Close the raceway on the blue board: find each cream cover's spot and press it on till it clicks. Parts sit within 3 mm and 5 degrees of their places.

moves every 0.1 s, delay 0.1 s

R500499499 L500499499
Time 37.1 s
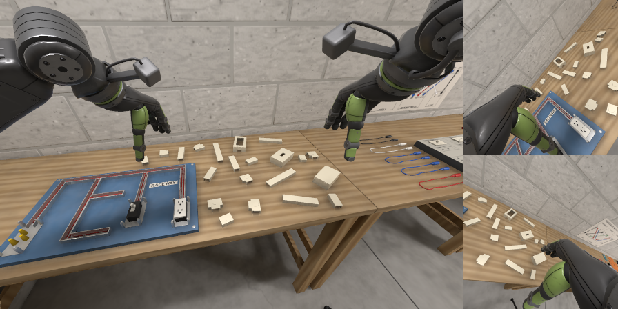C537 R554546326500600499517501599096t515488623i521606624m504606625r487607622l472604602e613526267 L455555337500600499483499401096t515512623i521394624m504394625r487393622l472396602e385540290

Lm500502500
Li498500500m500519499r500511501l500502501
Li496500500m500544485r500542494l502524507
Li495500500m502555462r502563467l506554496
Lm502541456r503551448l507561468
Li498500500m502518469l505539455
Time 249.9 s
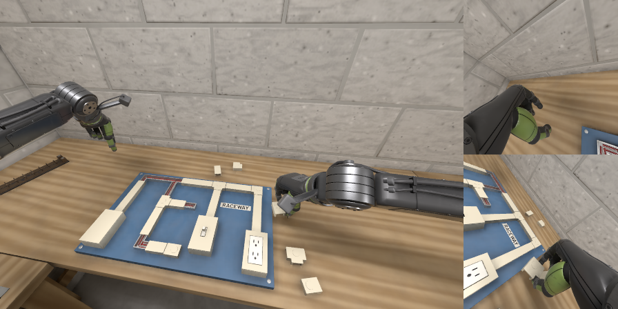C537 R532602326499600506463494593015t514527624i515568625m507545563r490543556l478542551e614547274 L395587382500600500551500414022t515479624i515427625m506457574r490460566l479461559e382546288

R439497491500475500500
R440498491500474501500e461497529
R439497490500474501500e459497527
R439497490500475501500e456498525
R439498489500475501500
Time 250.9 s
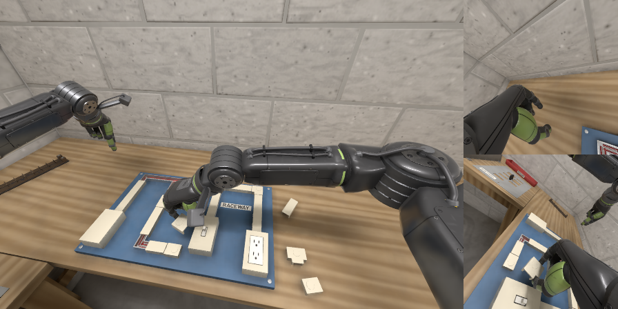C537 R465602317495600502403494523015t514527624i515568625m507545563r490543556l478542551e567550301 L396586382500600500551500414022t515479624i515427625m506457574r490460566l479461559e383546287

R445508489501476500500e439522498
R457511491501482500500e447516495
R475516494501489501500
R492515497
R499506499500499501500
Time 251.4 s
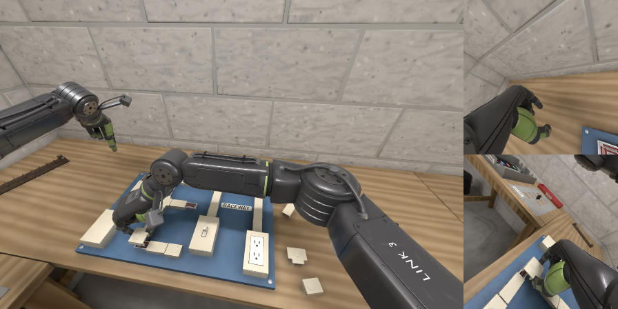C537 R440609312494600500401494487015t514527624i515568625m507545563r490543556l478542551e540560301 L396587382500600500551500414022t515479624i515427625m506457574r490460566l479461559e384546287

hold
hold
hold
hold
hold
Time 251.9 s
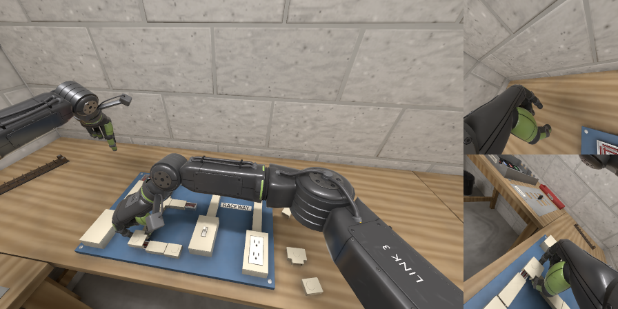C537 R439611312494600499401494486015t514527624i515568625m507545563r490543556l478542551e539562300 L396587382500600500551500414022t515479624i515427625m506457574r490460566l479461559e383546287

R503499499
hold
hold
hold
R500499499498501499500t503512498
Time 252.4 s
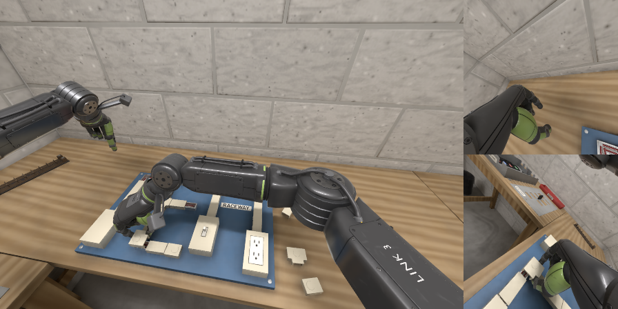C537 R440611312494600500401494486015t514527624i515568625m507545563r490543556l478542551e540562301 L396587382500600500551500414022t515479624i515427625m506457574r490460566l479461559e383546287

R500500499497503498500
R501502498
R501503499
R501503499
R501503499t500512497
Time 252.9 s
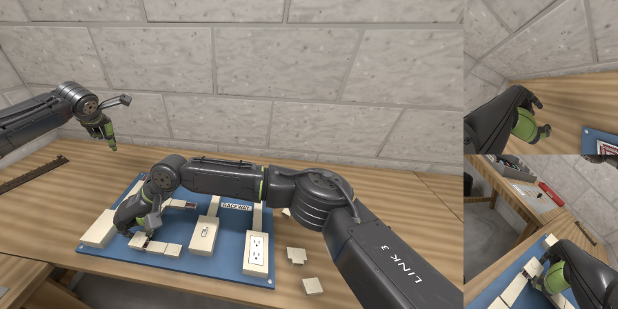C537 R439612312495600497401495489014t515527625i515568625m507545563r490543556l478542551e539563300 L396587382500600500551500414022t515479624i515427625m506457574r490460566l479461559e383546287

R501504498
R501504499
R501503499
hold
hold
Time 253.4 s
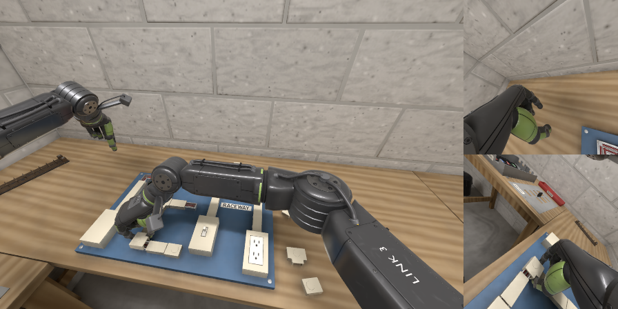C537 R439613312495600497401495489014t514527624i515568625m507545563r490543556l478542551e538563300 L396587382500600500551500414022t515479624i515427625m506457574r490460566l479461559e383546288

R501494498
R501488498
hold
R501498499
hold
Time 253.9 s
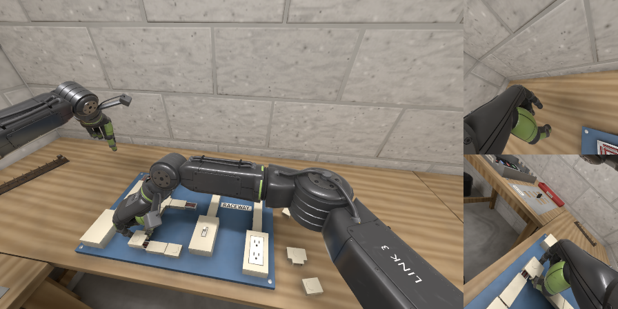C537 R439611312496600497401495489014t514527624i515568625m507545563r490543556l478542551e539562300 L396587382500600500551500414022t515479624i515427625m506457574r490460566l479461559e383546287

hold
hold
R502499498502500501500
R503499497504500502500
R503500498504500501500
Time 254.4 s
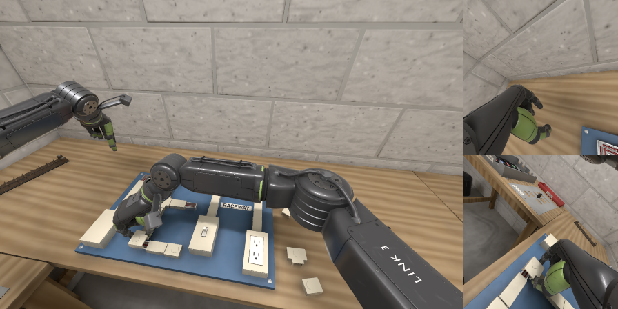C537 R439611312495600498401495489014t514527624i515568625m507545563r490543556l478542551e539562300 L396587382500600500551500414022t515479624i515427625m506457574r490460566l479461559e383546287

R501502498
R500503498
R500503499
R501504499
R501504498
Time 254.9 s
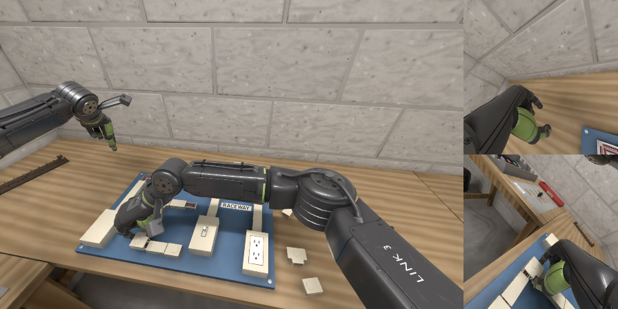C537 R440613312494600501401494488014t514527624i515568625m507545563r490543556l478542551e540563301 L396587382500600500551500414022t515479624i515427625m506457574r490460566l479461559e383546287

R501502498
R501500499
hold
hold
R501501499t503514496i502486497
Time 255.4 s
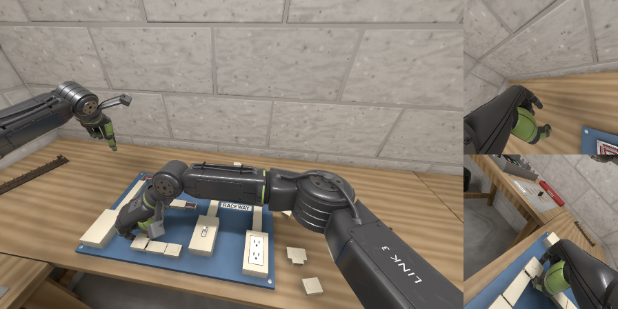C537 R440614312494600501401494488014t514527624i515568625m507545563r490543556l478542551e540563301 L396587382500600500551500414022t515479624i515427625m506457574r490460566l479461559e383546287

R501503499500501501500i502487497l500500501
R501503499t501505499i501495499l500500501
R501502499t499498500i500501500l500500499
R501500498t500496500i500503500l500500499
R501497498t500495500i500505500e498496500
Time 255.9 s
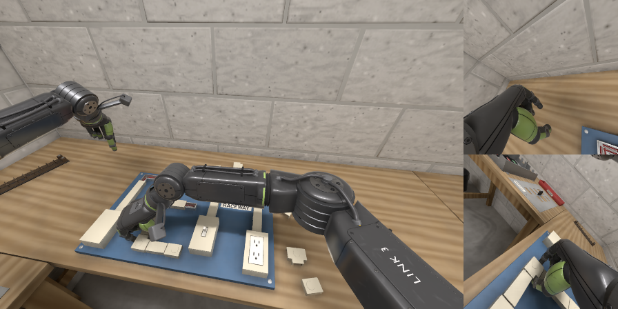C537 R440616312493600501401493489016t514526624i515569625m507545563r490543556l478542551e541565300 L396587382500600500551500414022t515479624i515427625m506457574r490460566l479461559e383546287

R501491499t500492500i500507500m500499505r500498503l501499504e498493500
R499485498t501494500i500503500m500499506r500499503l501499503e497491500
R494488495t501497500i500501500m500500506r500498507l501498506
R488496491m500500506r500500504l500499502
R484498490m500499505r500500504l501498503
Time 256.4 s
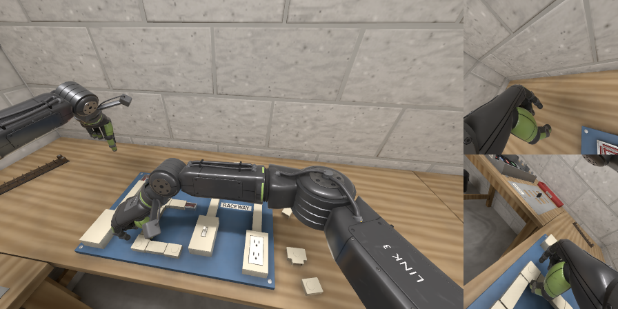C537 R438612311493600501401494489026t515518624i515575625m507544569r490541561l479540555e539561301 L396587382500600500551500414022t515479624i515427625m506457574r490460566l479461559e383546287

R485500490r500500502l501499503
R492502493m499500502r500500502
R498506497r500500502
R501512499m500500501r500499501l500500501
R502517499t501502500r500499501e498518498
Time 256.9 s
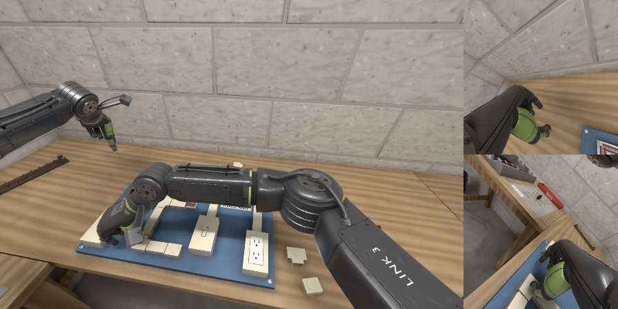C537 R432612308493600501401493490027t514517624i515575625m506544574r490541565l479539559e533562300 L396586382500600500551500414022t515479624i515427625m506457574r490460566l479461559e383546288

R502518499e499519498
Rt502502501e501517498
hold
Rt503502502
R501515500 Lt500502500i500498500
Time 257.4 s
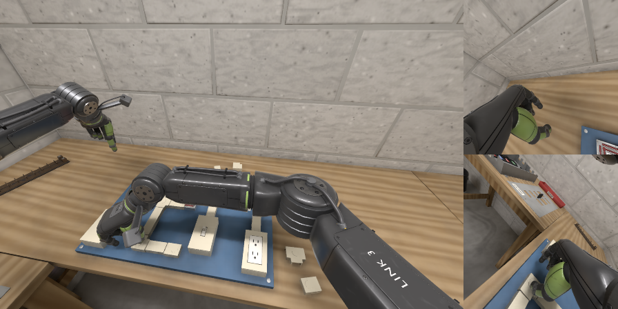C537 R432613309495600502401495489026t513518623i515575625m506543574r490540566l479539559e532564299 L396587383500600500551500414022t515479624i515427625m506457574r490460566l479461559e382546288

R502508500t504503502
R502499500 Lt500502500
R502488500t504503501
R502475499t503502500
R504457498t499499499e503475503
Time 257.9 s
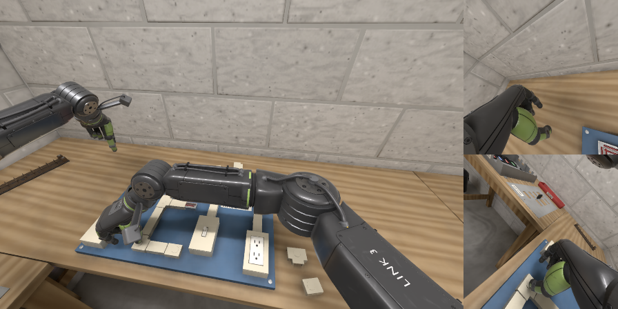C537 R433608308494600501401494489023t517521625i515575625m506543574r490540566l479539559e534562299 L396587382500600500551500414025t515481624i515425625m506457574r490460566l479461559e384546287

R506446499501501501500e503460502
R508440500501502500500e503451499
R510438502500503500500t499499500e506445495 L502497498500501500500
R516440503499504500500e510452493 L508497493500505500500
R522440505500506500500e516463494 L518489488501512500500
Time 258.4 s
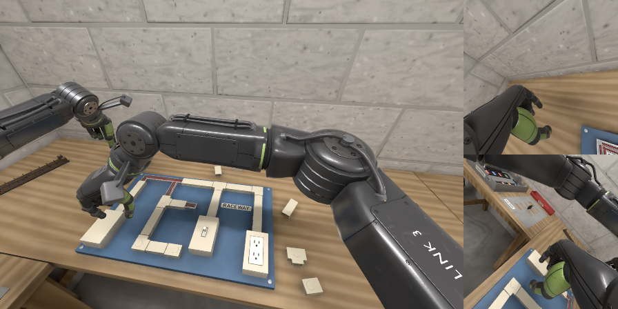C537 R436581309494600502400494493025t516519624i515575625m506543574r490540566l479539559e537542299 L397587381500600500550500413025t515481624i515425625m506457574r490460566l479461559e383546287

R535455507500510499500 L532491479501521500500
R547470511500514499500 L545494472500529500500
R556485514499516500500 L552497467500534501500
R560495516499518500500e555488494 L555498465501537500500
R562500515499518499500e554489490 L555499465501537500500
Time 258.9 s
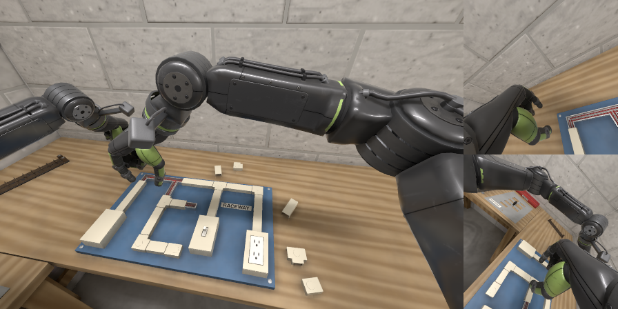C537 R459563315495600503401494516025t515519625i515575625m506543574r490540566l479539559e556527297 L417583369499600501504501400025t515481624i515425625m506457574r490460566l479461559e378547280

R561499513500518499500e551490486 L554500464500537500500
R561499511500518499500 L554500464500537499500
R562499510499518499500 L554499465500537499500
R563500509499518499500 L555499465500538499500e505495508
R563499507499518499500e544497473 L556499465500538499500
